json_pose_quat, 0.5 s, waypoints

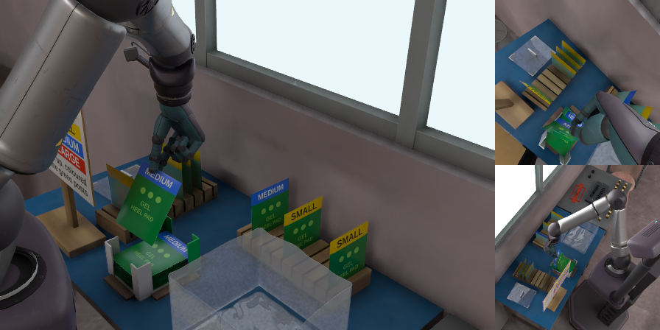R 377 201 184, -54 -14 -83, 77 32 -55, 0, tips 15 37 125, 17 51 125, 6 44 64, -10 42 57, -22 41 52. Base. Camera 51 -711 707, 43 77 -48, 87 -49 1
{"arm": {"position": [0.377, 0.201, 0.184], "rotation": [0.191, -0.540, -0.791, 0.216], "gripper": 0.000, "thumb": [0.015, 0.037, 0.125], "index": [0.017, 0.051, 0.125], "middle": [0.006, 0.044, 0.064], "ring": [-0.010, 0.042, 0.057], "little": [-0.022, 0.041, 0.052]}, "base": [0.000, 0.000, 0.000]}

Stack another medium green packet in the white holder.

{"arm": {"position": [0.383, 0.178, 0.167], "rotation": [0.195, -0.539, -0.787, 0.228], "thumb": [0.017, 0.047, 0.122], "index": [0.017, 0.049, 0.124], "middle": [0.006, 0.045, 0.064], "ring": [-0.010, 0.043, 0.057], "little": [-0.021, 0.041, 0.052]}}
